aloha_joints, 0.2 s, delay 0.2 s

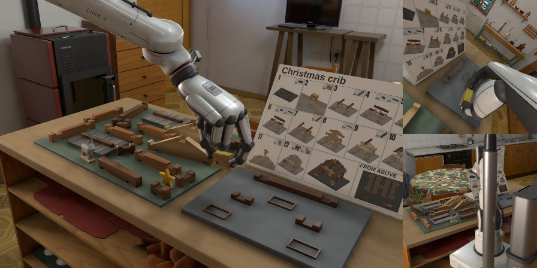R joints 44 28 91 -59 50 72, 494 -545 111, 4 -4 -100, -13 -99 3, 41, tips 22 35 176, 34 97 178, 9 97 178, -14 60 80, -31 59 72. Torso joints 474. Base. Camera -260 -804 502, 85 35 -39, 39 -92 1
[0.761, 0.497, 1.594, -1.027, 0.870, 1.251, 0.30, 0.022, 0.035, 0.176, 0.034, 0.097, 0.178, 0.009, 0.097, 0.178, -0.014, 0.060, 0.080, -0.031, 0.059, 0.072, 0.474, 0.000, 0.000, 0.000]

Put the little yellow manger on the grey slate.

[0.834, 0.748, 1.235, -1.051, 0.994, 1.110, 0.20, 0.023, 0.044, 0.175, 0.033, 0.092, 0.177, 0.009, 0.094, 0.177, -0.015, 0.062, 0.079, -0.031, 0.060, 0.072, 0.474, 0.000, 0.000, 0.000]
